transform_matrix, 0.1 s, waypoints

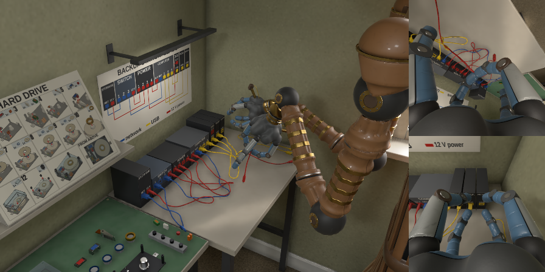R 757 -324 167, 89 0 -46, -33 -70 -63, 43, tips 0 -31 179, 31 0 179, 0 31 178, -31 0 179. L 518 -9 199, 42 0 -91, -90 9 -42, 0, tips 0 6 161, 116 0 177, 1 -8 161, -116 0 177. Base. Camera -12 1209 1011, 45 -74 -49, -85 -52 0
right matrix: 0.319 -0.326 0.890 0.757 -0.710 -0.705 -0.004 -0.324 0.628 -0.630 -0.457 0.167; gripper: 0.043; thumb: 0.000 -0.031 0.179; index: 0.031 0.000 0.179; middle: 0.000 0.031 0.178; ring: -0.031 0.000 0.179
left matrix: -0.085 -0.904 0.419 0.518 -0.996 0.092 -0.003 -0.009 -0.035 -0.417 -0.908 0.199; gripper: 0.000; thumb: 0.000 0.006 0.161; index: 0.116 0.000 0.177; middle: 0.001 -0.008 0.161; ring: -0.116 0.000 0.177
base: 0.000 0.000 0.000

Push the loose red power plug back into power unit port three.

right matrix: 0.319 -0.326 0.890 0.757 -0.710 -0.705 -0.004 -0.324 0.628 -0.630 -0.457 0.168; gripper: 0.042; index: 0.031 0.000 0.178; ring: -0.032 0.000 0.179
left matrix: -0.094 -0.907 0.410 0.518 -0.995 0.100 -0.006 -0.010 -0.035 -0.409 -0.912 0.198; thumb: 0.000 -0.007 0.150; index: 0.116 0.000 0.176; middle: 0.000 0.013 0.143
